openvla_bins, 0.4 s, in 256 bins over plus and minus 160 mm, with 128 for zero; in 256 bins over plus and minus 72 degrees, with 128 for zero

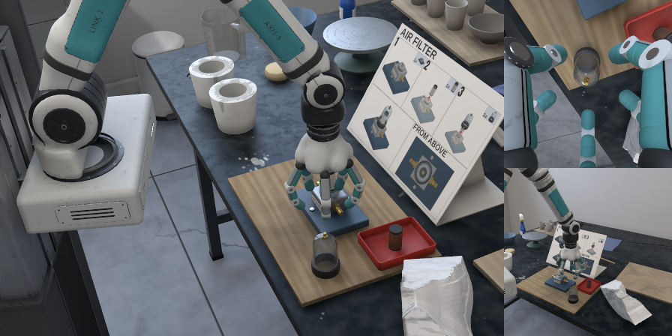R 140 56 1344, 8 80 60, 55 47 -69, 77, tips 0 -47 147, 45 -14 147, 28 38 147, -27 38 146, -45 -15 147. Camera 1825, -8 -80 -59

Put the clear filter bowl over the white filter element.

126 158 122 123 77 90 126 128 128 128 128 128 128 128 128 128 128 128 128 128 128 128
